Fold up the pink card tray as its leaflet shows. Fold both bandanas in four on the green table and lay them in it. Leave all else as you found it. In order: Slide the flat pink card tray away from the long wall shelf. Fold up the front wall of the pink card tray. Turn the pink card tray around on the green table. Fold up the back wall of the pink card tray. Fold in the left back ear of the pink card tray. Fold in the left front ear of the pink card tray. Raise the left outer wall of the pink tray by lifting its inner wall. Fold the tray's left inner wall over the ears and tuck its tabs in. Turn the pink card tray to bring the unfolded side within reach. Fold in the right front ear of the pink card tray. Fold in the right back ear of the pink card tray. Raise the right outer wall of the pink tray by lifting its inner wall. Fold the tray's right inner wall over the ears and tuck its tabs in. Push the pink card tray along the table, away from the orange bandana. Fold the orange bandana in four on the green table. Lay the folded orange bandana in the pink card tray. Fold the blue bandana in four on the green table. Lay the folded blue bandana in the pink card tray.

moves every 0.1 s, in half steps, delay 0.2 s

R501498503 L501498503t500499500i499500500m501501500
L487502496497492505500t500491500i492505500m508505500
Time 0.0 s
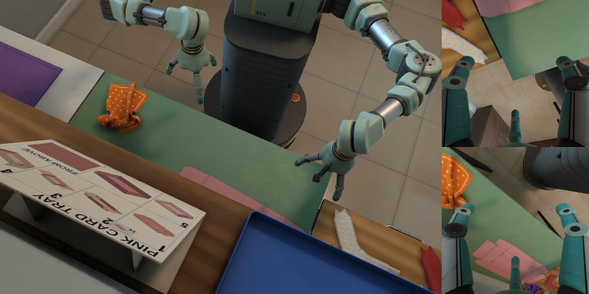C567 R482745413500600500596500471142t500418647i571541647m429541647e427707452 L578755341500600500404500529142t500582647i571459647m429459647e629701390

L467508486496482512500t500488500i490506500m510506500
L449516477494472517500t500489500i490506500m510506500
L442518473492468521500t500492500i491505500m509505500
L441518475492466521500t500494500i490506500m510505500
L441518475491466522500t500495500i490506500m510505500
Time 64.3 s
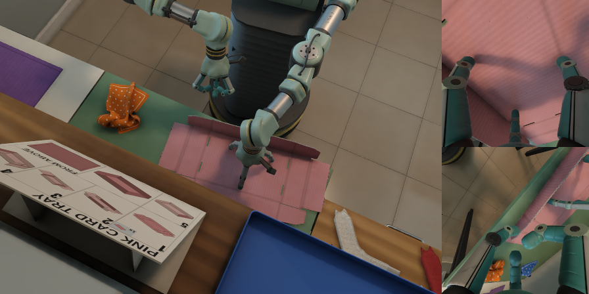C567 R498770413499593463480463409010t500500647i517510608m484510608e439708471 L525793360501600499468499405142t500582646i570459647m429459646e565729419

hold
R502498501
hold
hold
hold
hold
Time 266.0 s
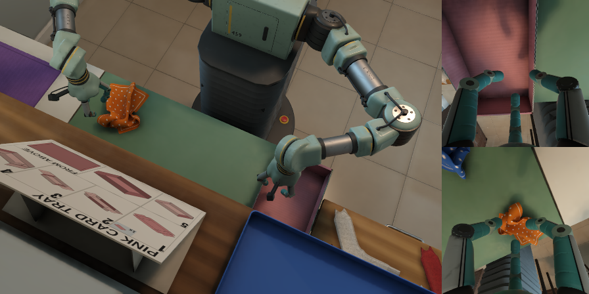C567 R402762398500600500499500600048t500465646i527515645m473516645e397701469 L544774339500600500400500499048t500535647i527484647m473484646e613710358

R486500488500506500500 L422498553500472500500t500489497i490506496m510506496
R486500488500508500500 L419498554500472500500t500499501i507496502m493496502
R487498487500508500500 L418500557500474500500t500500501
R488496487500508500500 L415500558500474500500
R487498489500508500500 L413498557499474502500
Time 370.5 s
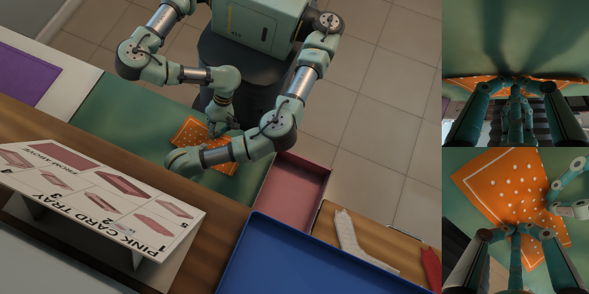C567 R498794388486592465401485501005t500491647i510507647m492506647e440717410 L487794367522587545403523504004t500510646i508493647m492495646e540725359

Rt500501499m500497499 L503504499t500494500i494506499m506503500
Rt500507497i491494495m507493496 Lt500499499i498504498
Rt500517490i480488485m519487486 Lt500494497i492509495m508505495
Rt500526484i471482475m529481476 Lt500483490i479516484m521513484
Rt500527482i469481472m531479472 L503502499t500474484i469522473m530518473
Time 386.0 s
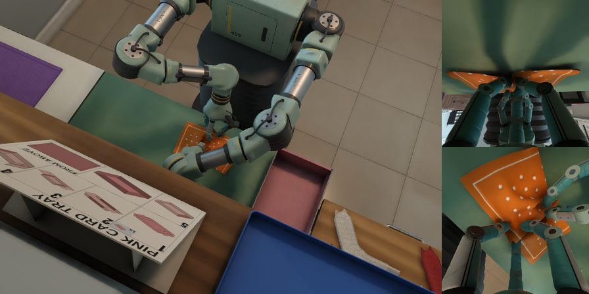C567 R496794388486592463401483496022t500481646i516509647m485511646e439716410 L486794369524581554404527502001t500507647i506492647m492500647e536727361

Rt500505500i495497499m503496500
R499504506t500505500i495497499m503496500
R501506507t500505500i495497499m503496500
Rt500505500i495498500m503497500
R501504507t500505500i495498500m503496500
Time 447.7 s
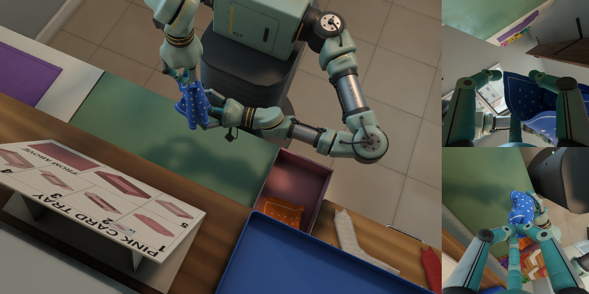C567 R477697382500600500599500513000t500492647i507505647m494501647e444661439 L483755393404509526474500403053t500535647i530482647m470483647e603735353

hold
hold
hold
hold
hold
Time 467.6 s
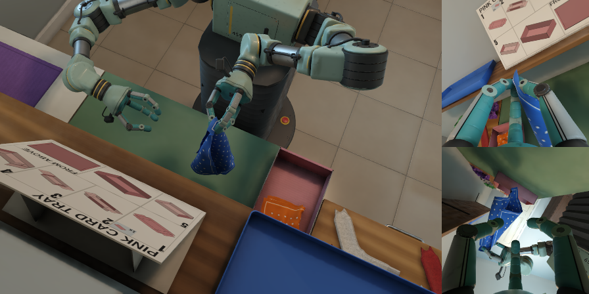C567 R451749379586530459543499590047t500469647i527516647m473516647e397746472 L497702350457507410410500543000t500506648i503493648m493496648e576667371

hold
hold
hold
hold
hold
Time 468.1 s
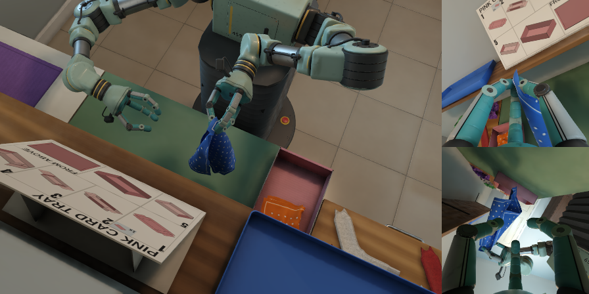C567 R451749379586530459543499590047t500469647i527516647m473516647e397746472 L497702350457507410410500543000t500506648i503493648m493496648e576667371

hold
hold
hold
hold
hold
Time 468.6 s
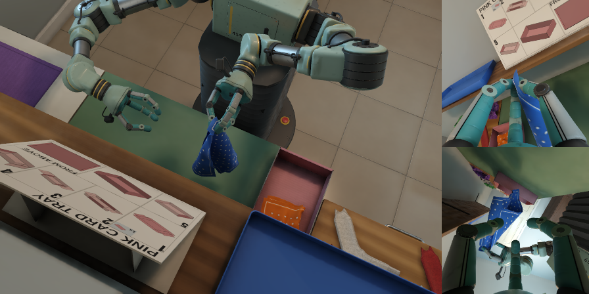C567 R451749379586530459543499590047t500469647i527516647m473516647e397746472 L497702350457507410410500543000t500506648i503493648m493496648e576667371

hold
hold
hold
hold
hold
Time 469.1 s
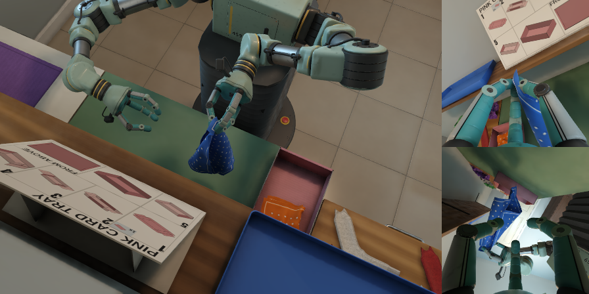C567 R451749379586530459543499590047t500469647i527516647m473516647e397746472 L497702350457507410410500543000t500506648i503493648m493496648e576667371

hold
hold
hold
hold
hold
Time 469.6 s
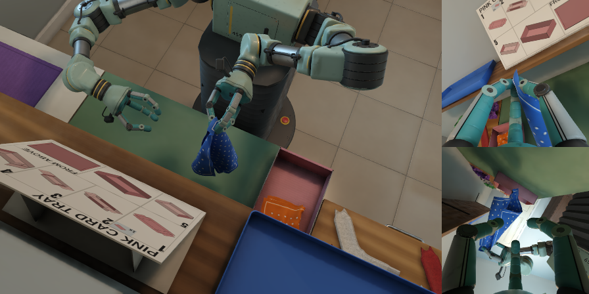C567 R451749379586530459543499590047t500469647i527516647m473516647e397746472 L497702350457507410410500543000t500506648i503493648m493496648e576667371

hold
hold
hold
hold
hold
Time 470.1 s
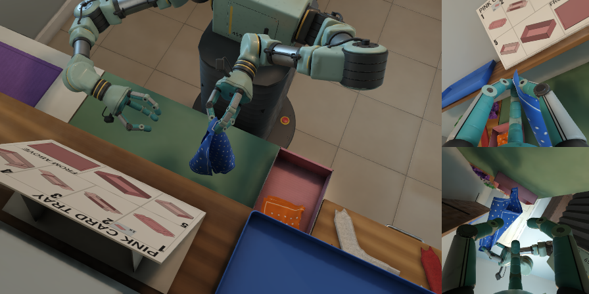C567 R451749379586530459543499590047t500469647i527516647m473516647e397746472 L497702350457507410410500543000t500506648i503493648m493496648e576667371

hold
hold
hold
hold
hold
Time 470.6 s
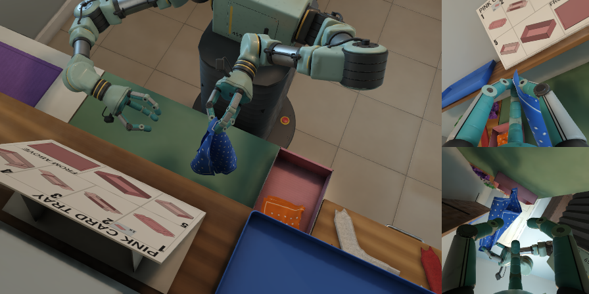C567 R451749379586530459543499590047t500469647i527516647m473516647e397746472 L497702350457507410410500543000t500506648i503493648m493496648e576667371

hold
hold
hold
hold
hold
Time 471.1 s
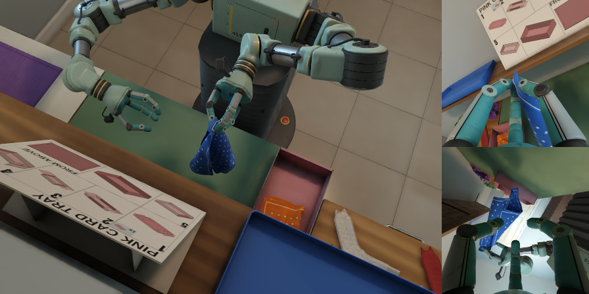C567 R451749379586530459543499590047t500469647i527516647m473516647e397746472 L497702350457507410410500543000t500506648i503493648m493496648e576667371

hold
hold
hold
hold
hold
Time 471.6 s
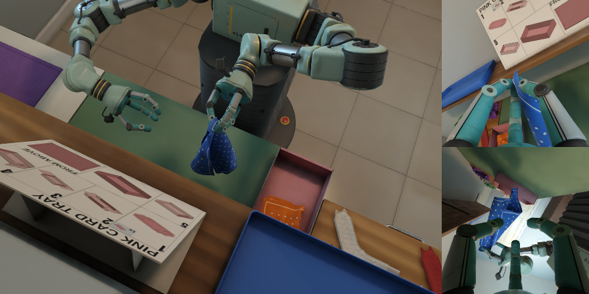C567 R451749379586530459543499590047t500469647i527516647m473516647e397746472 L497702350457507410410500543000t500506648i503493648m493496648e576667371

hold
hold
hold
hold
hold
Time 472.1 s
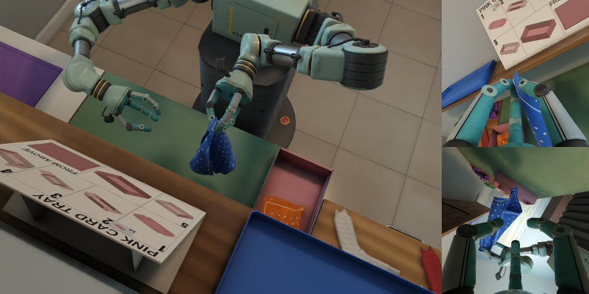C567 R451749379586530459543499590047t500469647i527516647m473516647e397746472 L497702350457507410410500543000t500506648i503493648m493496648e576667371

hold
hold
hold
hold
hold
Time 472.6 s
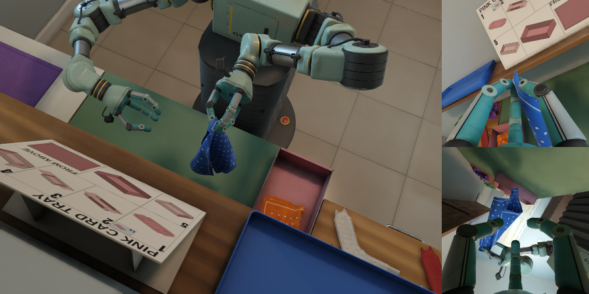C567 R451749379586530459543499590047t500469647i527516647m473516647e397746472 L497702350457507410410500543000t500506648i503493648m493496648e576667371

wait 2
R506496501t500506500i495497500m505497500 L504498500500504500500
R509496500498500499500 L504498500500510500500
R515496496i495497500m505497500 L507498499500516500500
R522494496t500507498i492495497m508495497 L507498499500520500500
R527492496499500497500t500501500i499499500m501499500 L507498499500524500500
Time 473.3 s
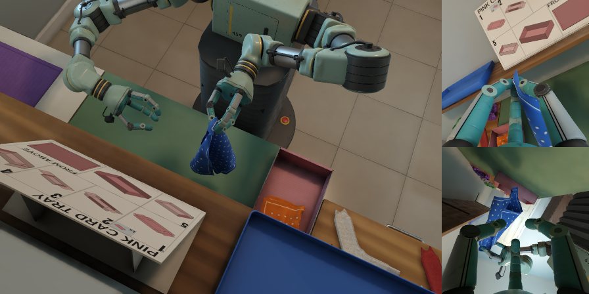C567 R451749379586530459543500590038t500474647i523514647m476514647e397746472 L497702350454507412411500546000t500506648i503493648m493496648e578668370

R531492496 L507498499500528500500
R534492495497500496500 L507498499500532500500
R538492492t500499500 L507496499500534500500
R540490491 L507496499499536502500
R542490492499500497500 L507496499499538502500
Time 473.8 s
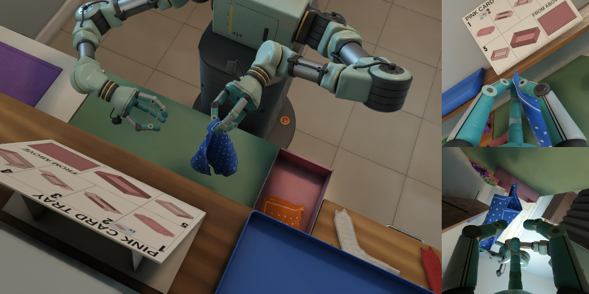C567 R457748378587528459543500590033t500475647i521512647m479512647e398747470 L498703350437507423423500563000t500506648i503493648m493496648e593678364

R542490492 L506498496500538500500i469524469
R542490492499500497500 L505498498500538500500
R542490492 L505498498500536500500
R539490493498500499500 L504498500500536500500e559530512
R537492494496500498500 L503498499500534500500e550514516
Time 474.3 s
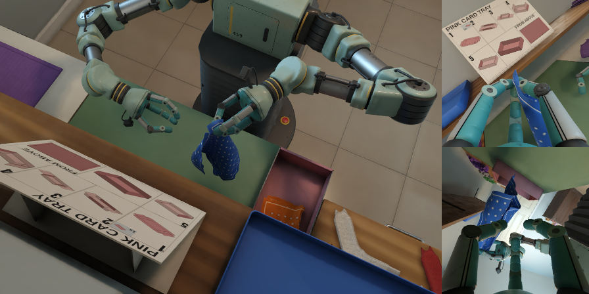C567 R467746375587526459543500590034t500475647i522512647m478512647e399748467 L498702349418507444444499583000t500506648i503493648m493496648e612690363

R532492494497500496500 L503496499500532500500e538504517
R529494496 L503498499500530500500e530500515
R523494498499500497500 L503498499500526500500
R517494497 L502498501500522500500e513500506
R512496499 L502498501500516500500
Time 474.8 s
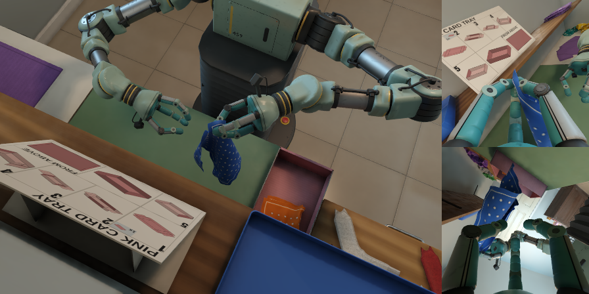C567 R474745374588524458543500590034t500475647i522512647m478512647e401749463 L498702349406507466466500594000t500506648i503493648m493496648e623693366

R506496501 L501496503500510500500
R504498502498500499500 L501498503
hold
hold
hold
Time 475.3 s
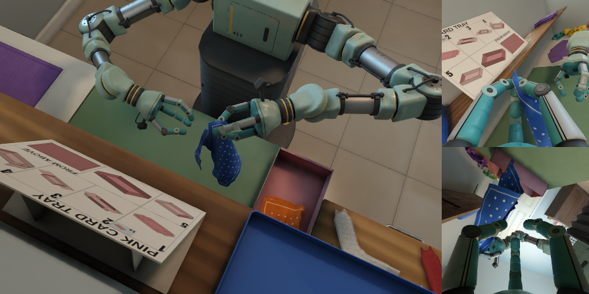C567 R476745373588523458543501590034t500475647i522512647m478512647e401749462 L499702349403507475475500597000t500506648i502493648m493496648e626693368

hold
hold
R500496504 L498496504
hold
L498496504
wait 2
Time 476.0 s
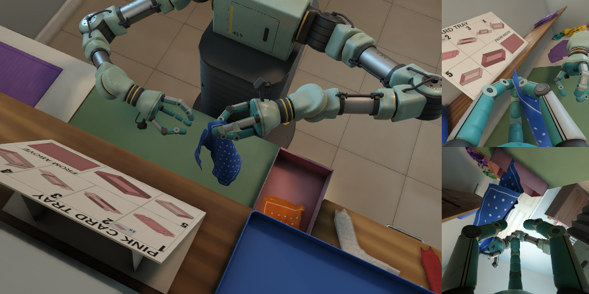C567 R476745373588523458543501590034t500475647i522512647m478512647e401750462 L498702349403507475475500597000t500506648i502493648m493496648e625693368

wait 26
R505500503501500498500t500498500i501501500m499501500
R511504505
R516506508
R518506509
R519506507
